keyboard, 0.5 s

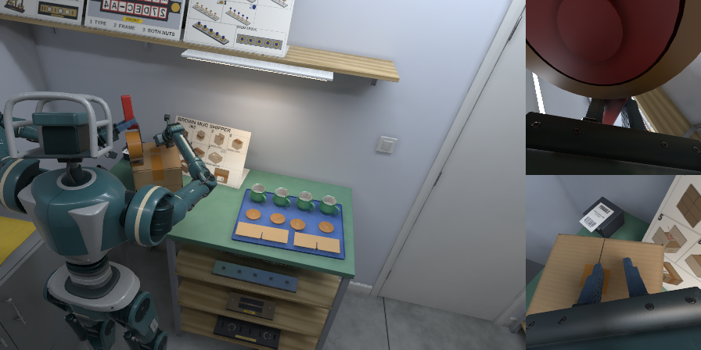R -400 868 1377, -45 69 57, 78 0 62, 30. L -444 644 1167, 82 -37 44, -40 18 90, 22. Base. Camera 1104, 6 59 81, 100 -10 0

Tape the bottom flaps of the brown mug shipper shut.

R> a47 f6 w61 i1 e18 j1 L> x22
